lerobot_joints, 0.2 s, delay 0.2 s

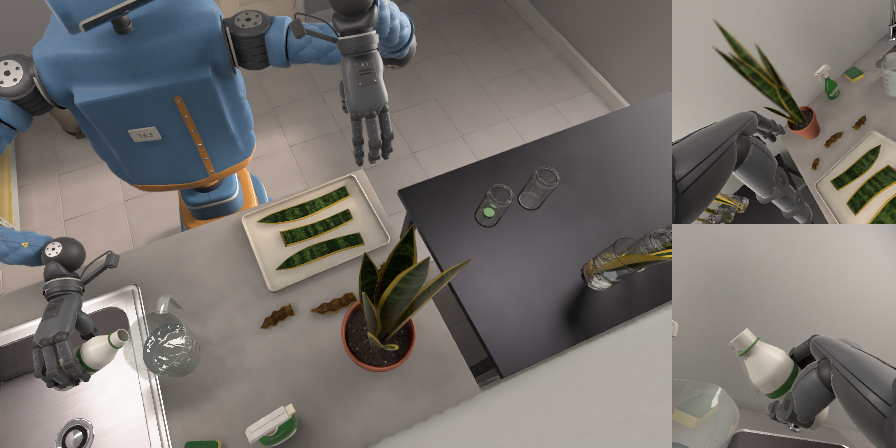R joints 76 46 -82 111 -11 -65 104, 653 -183 351, 77 15 -62, 64 -21 74, 38, tips 16 17 123, 26 69 125, 6 73 125, -15 76 121. L joints 97 67 -39 110 84 -112 36, 424 384 543, 0 0 -100, -100 0 0, 96, tips 17 13 122, 29 -106 123, 6 -107 125, -18 -107 121. Torso joints 394. Camera 893 224 1134, -45 11 -89, 27 96 -1
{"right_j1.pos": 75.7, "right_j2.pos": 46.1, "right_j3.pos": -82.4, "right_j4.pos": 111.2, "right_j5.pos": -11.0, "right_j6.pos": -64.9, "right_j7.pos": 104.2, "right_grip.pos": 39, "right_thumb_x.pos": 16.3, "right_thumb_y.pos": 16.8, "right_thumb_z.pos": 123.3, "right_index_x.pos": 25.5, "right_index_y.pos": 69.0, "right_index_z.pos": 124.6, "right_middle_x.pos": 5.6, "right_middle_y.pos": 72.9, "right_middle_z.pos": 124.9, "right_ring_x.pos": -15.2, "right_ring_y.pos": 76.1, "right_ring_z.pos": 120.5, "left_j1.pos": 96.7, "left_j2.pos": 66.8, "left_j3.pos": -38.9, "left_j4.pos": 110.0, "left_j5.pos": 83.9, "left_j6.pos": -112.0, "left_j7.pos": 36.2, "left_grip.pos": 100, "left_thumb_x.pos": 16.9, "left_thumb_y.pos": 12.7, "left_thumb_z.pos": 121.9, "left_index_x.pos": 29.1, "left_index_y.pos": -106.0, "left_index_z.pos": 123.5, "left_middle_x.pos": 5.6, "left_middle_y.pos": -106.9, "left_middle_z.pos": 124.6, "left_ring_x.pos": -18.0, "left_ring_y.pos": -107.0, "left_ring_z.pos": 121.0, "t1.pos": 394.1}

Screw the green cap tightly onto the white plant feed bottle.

{"right_j1.pos": 75.7, "right_j2.pos": 46.4, "right_j3.pos": -79.8, "right_j4.pos": 112.2, "right_j5.pos": -8.3, "right_j6.pos": -64.7, "right_j7.pos": 106.2, "right_grip.pos": 24, "right_thumb_x.pos": 18.9, "right_thumb_y.pos": 47.1, "right_thumb_z.pos": 116.2, "right_index_x.pos": 24.6, "right_index_y.pos": 52.3, "right_index_z.pos": 120.3, "right_middle_x.pos": 5.6, "right_middle_y.pos": 64.2, "right_middle_z.pos": 122.1, "right_ring_x.pos": -15.3, "right_ring_y.pos": 73.0, "right_ring_z.pos": 120.1, "left_j1.pos": 96.7, "left_j2.pos": 66.8, "left_j3.pos": -38.8, "left_j4.pos": 110.0, "left_j5.pos": 83.9, "left_j6.pos": -112.0, "left_j7.pos": 36.2, "left_grip.pos": 100, "left_thumb_x.pos": 16.9, "left_thumb_y.pos": 12.7, "left_thumb_z.pos": 121.9, "left_index_x.pos": 29.1, "left_index_y.pos": -106.0, "left_index_z.pos": 123.5, "left_middle_x.pos": 5.6, "left_middle_y.pos": -106.9, "left_middle_z.pos": 124.6, "left_ring_x.pos": -18.0, "left_ring_y.pos": -107.0, "left_ring_z.pos": 121.0, "t1.pos": 394.1}
